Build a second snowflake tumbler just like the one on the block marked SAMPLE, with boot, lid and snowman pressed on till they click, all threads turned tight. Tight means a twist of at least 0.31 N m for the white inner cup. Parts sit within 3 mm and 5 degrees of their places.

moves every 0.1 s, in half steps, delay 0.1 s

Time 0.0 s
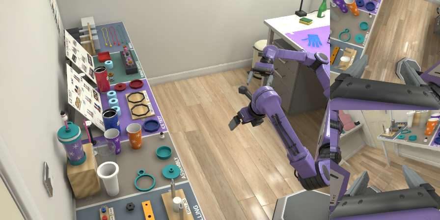C538 R607746609456548424416506553094e709748666 L563711495479586547593502537094e618730442

hold
R500498500 L500498500
R500490500e500490500 L500490500e500490500
R500480500e500480500 L500480500e500480500
R500468500e500468500 L500468500e500470500
R501460498e500460500 L501460498e500460500
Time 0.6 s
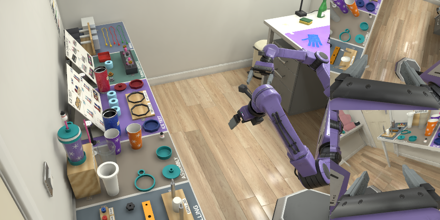C538 R607743609456548424416506553094e709747666 L563709495480586547593502537094e618728442

R500450500e500452500 L500450500e502450501
R500440500e498446499 L500440500e502442504
R500438500e498444499 L500438500e500440506
R500442500e500446500 L500442500e500444503
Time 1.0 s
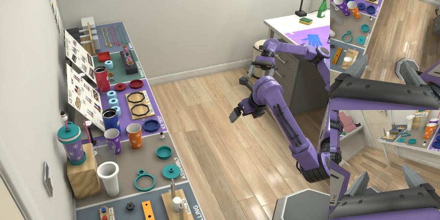C538 R607734609456548424416506553094e709739666 L563699495480586547593502537094e618720443

R500446500e500446500 L502444501e502446501
R500448500e500448500 L500446500e500448500
R502446501e500448500 L500446500e500448500
R502446501e500448500 L500446500e500448500
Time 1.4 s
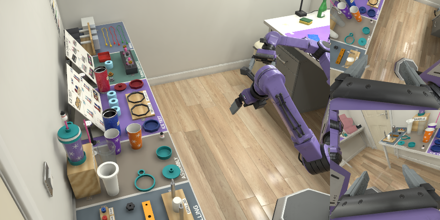C538 R607724608456548424416506553094e709729666 L563689495480586547593502537094e618710443

R500448500e500448500 L500450500e501450498
R500450500e500448500 L500448500e500448500
R500448500e500448500 L500448500e500448500
R500448500e500448500 L500448500e500448500
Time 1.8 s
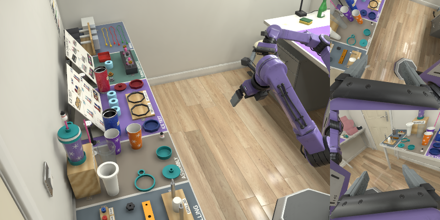C538 R607715609456548424416506553094e709720666 L563680495480586547593502537094e618701443

R500450500e500450500 L502452501e500452497
R500450500e500450500 L503450500e501450498
R500450500e500450500 L501450498e500450500
R500450500e500450500 L500448500e502450501
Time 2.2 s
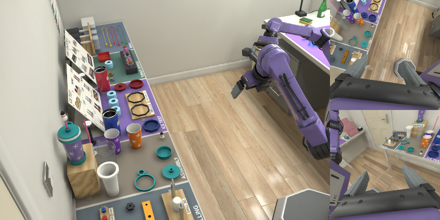C538 R607706609456548424416506553094e708711666 L563671495480586547593502537094e618692443

R500452500e500452500 L500452500e498452499
R500448500e500450500 L500448500e500450500
R500450500e500450500 L500450500e500450500
R501450498e500450500 L500450500e500450500
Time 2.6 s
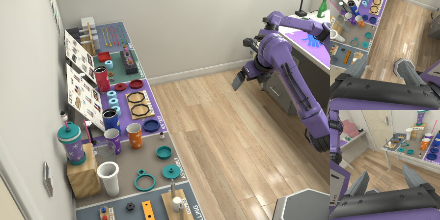C538 R607697609456548424416506553094e708702666 L563662495480586547593502537094e618683443

R501452498e502450501 L500452500e500452497
R502448501e502448501 L500448500e498448499
R500446500e500446500 L500446500e500446500
R500448500e500446500 L500446500e500448500
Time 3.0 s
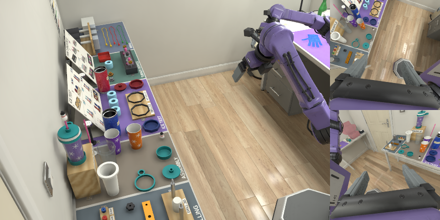C538 R607688609456548424416506553094e709693666 L563653495480586547593502537094e618674443

R500454500e502450501 L500454500e498454496
R500464500e503456503 L500464500e498462493
R500474500e502468501 L500476500e498474493
hold
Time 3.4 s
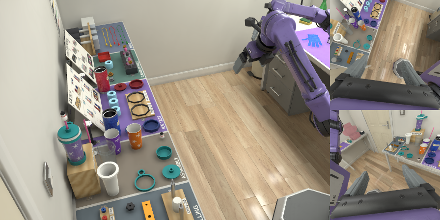C538 R607680609456548424416506553094e709684666 L563646495479586547593502537094e618665443

hold
hold
hold
hold
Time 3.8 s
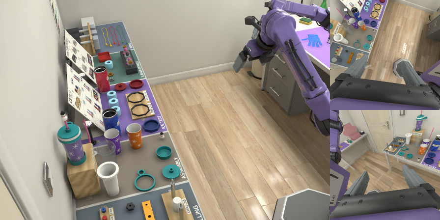C538 R607680609456548424416506553094e709682666 L563645495480586547593502537094e618664442

hold
B502500501
B508500503
B518500507
B530500511
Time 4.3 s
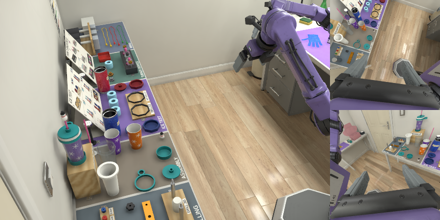C538 R607679608456548424416506553094e708682667 L563644495479586547593502537094e617664442

B541501515
B551501518
B559501521
L496500499 B565501522
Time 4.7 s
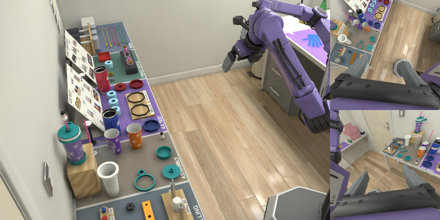C538 R590679611459548422414506550094e689682673 L551644496477586546591502541094e607664445

B570502526
B573502527
L498500499 B574502526
B573502525
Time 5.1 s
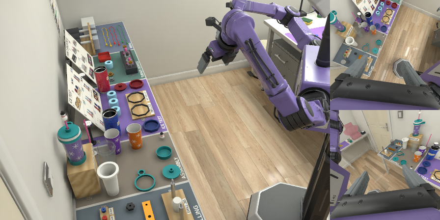C538 R561679614464548420410506544094e655682683 L529644496474586544588502547094e589664450

B570502525
B564501523
B557501519
B549501518
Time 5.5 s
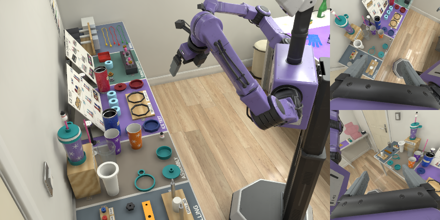C538 R529680615470548417408507538094e619682690 L506645496472586542585502553094e570664453

L507498501 B540501515
B529500510
B517500505
L508496499 B508500504
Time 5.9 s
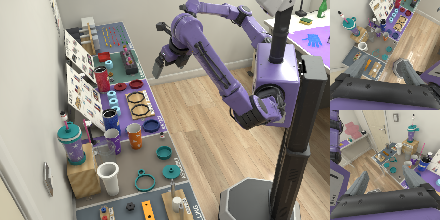C538 R510680615473548416406507534094e598682693 L492645495470586541582502557094e558664455

B510500511
B521501524
L497500497 B535501539
R481506497 B547502550
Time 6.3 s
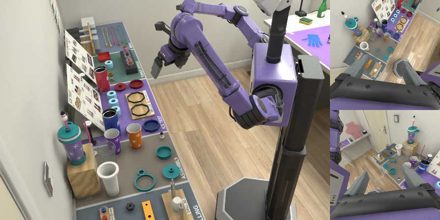C538 R507678613475547415405506531094e589682694 L492643492468586540581503559094e556664454

L480510496 B558503559
R490504497 B565504569
B569505572
B570505573
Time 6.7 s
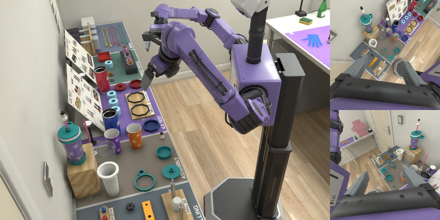C538 R477680597490548413401507515094e547682690 L481645475463586535570502571094e553664448

B568505571
L500500497 B564504566
B557503559
B547502549
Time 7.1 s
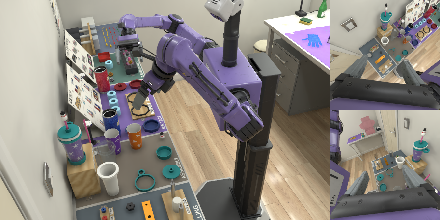C538 R446680570507548412400507495094e497682676 L475645452457586527555502584094e551664441

B535502538
L510496503 B522501523
R510494506 L509496505 B509501509
hold
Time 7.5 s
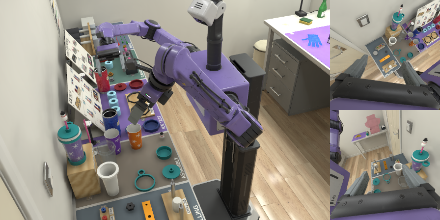C538 R431680553517548414402507484094e470682664 L473645439454586522545502589094e550664436

L504496508
hold
hold
hold
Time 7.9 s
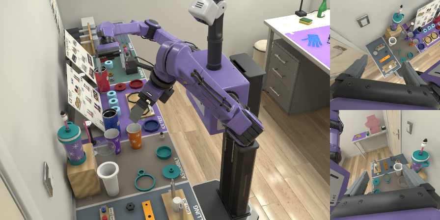C538 R432679555517548414401506484094e470682664 L474644440454586521545502589094e549664436

hold
hold
R502500504
hold
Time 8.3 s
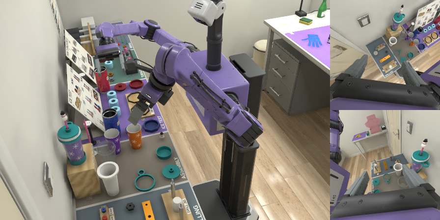C538 R431679553517548414401506484094e469682664 L473645439454586522545502589094e549664436

L500500500
hold
R498504499501504498460 B500500500
R495516493505512494460
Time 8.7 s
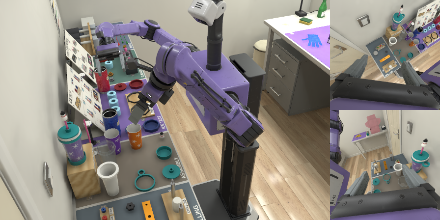C538 R431679554517548414401506484094e469682664 L473645439454586521545502589094e550664436

R490534487510526488460
R482554477517540480500 L500500500
R476570472522550474500
R473576470524556471473
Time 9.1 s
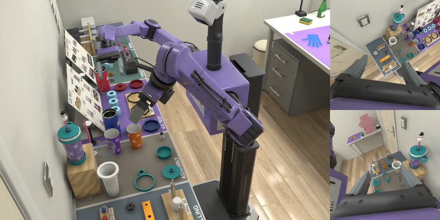C538 R430685552509551415401514497067e470682664 L474644440454586521545502589094e550664436

R475580468526558469500
R475580468524558471500
R476580469526558469500
R476580472527560471500
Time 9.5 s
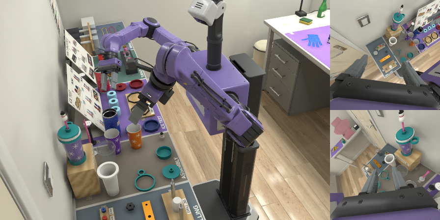C538 R425698546492564423410529533040e469678661 L474645439454586521545502589094e550664436

R478580474527560471500
R478580474526560472500
R478580474524560471500
R478580474526560469500
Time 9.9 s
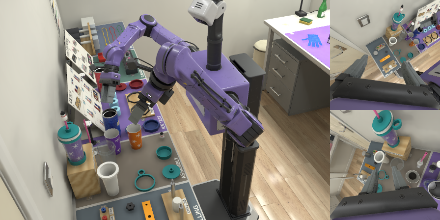C538 R421713541481577440434536567040e465670651 L474645439454586521545502589094e550664436

R479580475527558471500
R482580475527558471500
R484578476526558472500
R485578474524558471500
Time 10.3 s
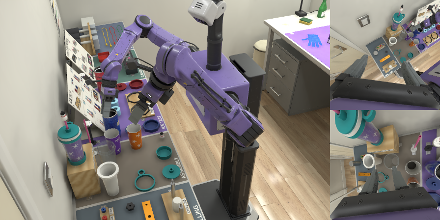C538 R418727536478589461469532590040e461665635 L474645439454586521545502589094e550664436

R487578476524558471500
R486576473524558471500
R488576474524558471500
R489576475523554472500
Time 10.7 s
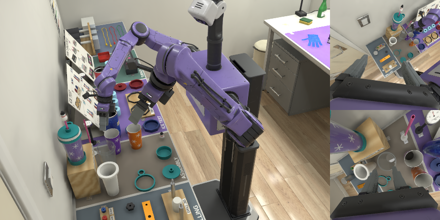C538 R415741532485597482508520598040e457667616 L474645439454586521545502589094e550664436

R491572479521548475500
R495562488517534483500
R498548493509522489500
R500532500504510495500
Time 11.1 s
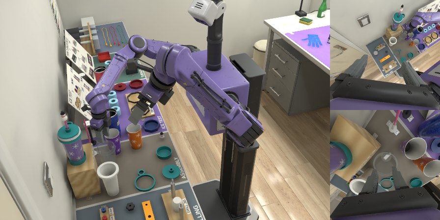C538 R413754528498600498539503592040e455676599 L473645439454586521545502589094e550664436

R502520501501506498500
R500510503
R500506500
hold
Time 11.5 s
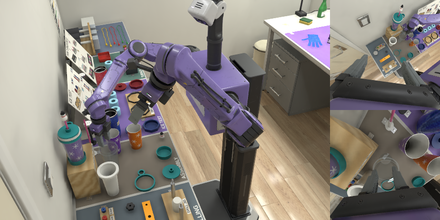C538 R413758528500600500544500590040e455679597 L474645439454586521545502589094e550664436

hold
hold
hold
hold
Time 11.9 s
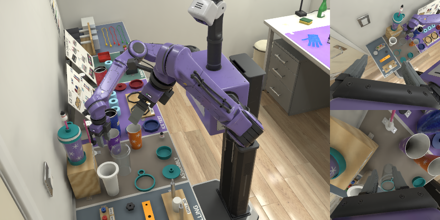C538 R413759528500600500544500590040e455679596 L474645439454586521545502589094e550664436

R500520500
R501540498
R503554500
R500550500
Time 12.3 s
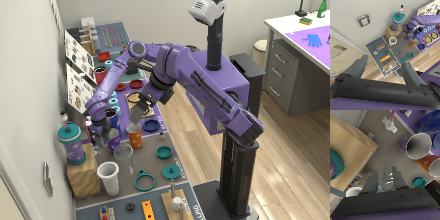C538 R413761528500600500544500590040e454681596 L474645439454586521545502589094e550664436

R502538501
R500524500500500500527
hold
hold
